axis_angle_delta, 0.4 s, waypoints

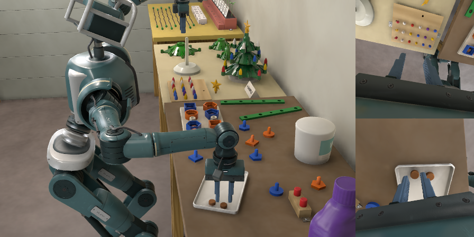R 404 -528 41, 1 0 -100, -98 17 0, 26. L 379 443 283, -1 0 -100, 0 -100 0, 40. Base. Camera 181 -1631 862, 7 89 -45, 100 -9 -1

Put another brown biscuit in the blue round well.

right position: 0.1 0.1 -2.1; rotation: -0.23 0.97 0.02 0.7
left position: 0.0 0.0 0.0; rotation: 0.97 -0.07 -0.24 0.1
base: 0.0 0.0 0.0
